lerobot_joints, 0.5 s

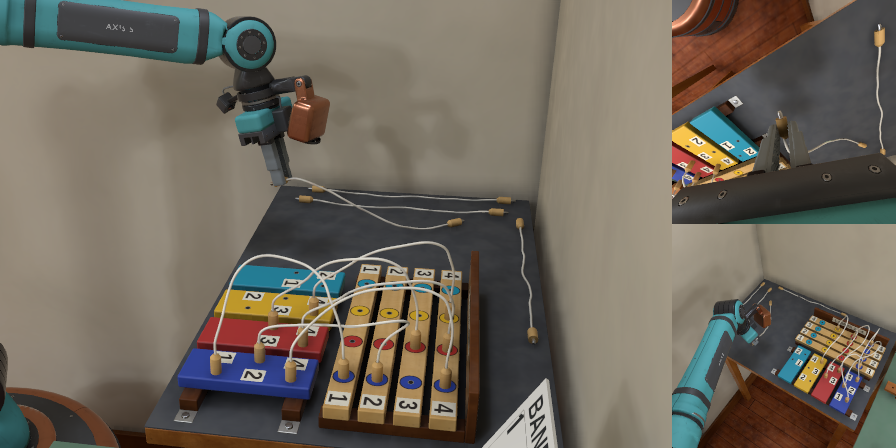R joints 13 -7 109 -10 68 45, 597 -160 135, 15 -21 -97, 82 57 0, 13. Base. Camera 45 -1278 642, 46 78 -43, 86 -51 0
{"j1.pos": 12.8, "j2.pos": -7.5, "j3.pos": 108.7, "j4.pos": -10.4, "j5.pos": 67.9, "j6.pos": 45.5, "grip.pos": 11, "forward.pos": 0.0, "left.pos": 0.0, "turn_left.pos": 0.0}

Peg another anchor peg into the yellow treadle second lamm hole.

{"j1.pos": 20.5, "j2.pos": -15.4, "j3.pos": 118.7, "j4.pos": -28.3, "j5.pos": 56.0, "j6.pos": 58.2, "grip.pos": 0, "forward.pos": -0.1, "left.pos": 0.0, "turn_left.pos": 0.0}
